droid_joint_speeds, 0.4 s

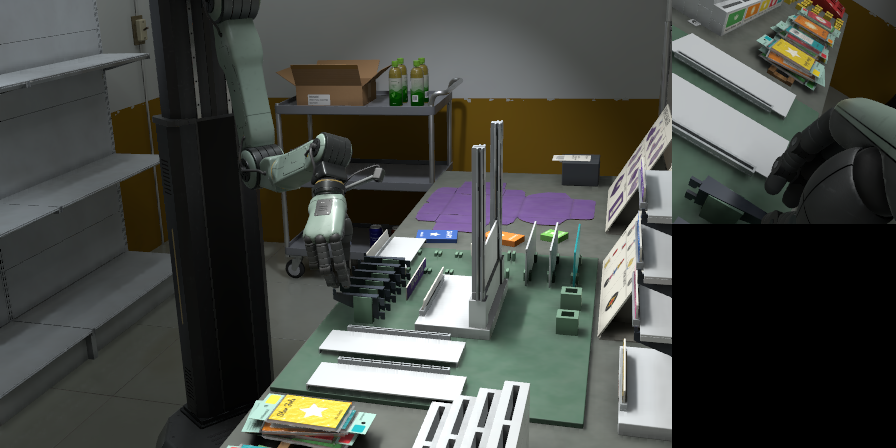R joints 4 9 103 -23 -81 49, 627 -100 104, 11 9 -99, 60 -80 0, 14, tips 19 40 149, 31 73 150, 9 72 150, -13 48 79. Torso joints 717. Base. Camera 1916 -996 705, -79 54 -30, 58 81 -5

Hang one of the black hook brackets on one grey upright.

[0.00, -0.02, -0.08, -0.01, 0.09, 0.04, 0.88, 0.000, 0.000, 0.000, 0.000, 0.000, 0.000, 0.000, 0.000, 0.000, 0.000, 0.000, 0.000, 0.000, 0.000, 0.000, 0.000]
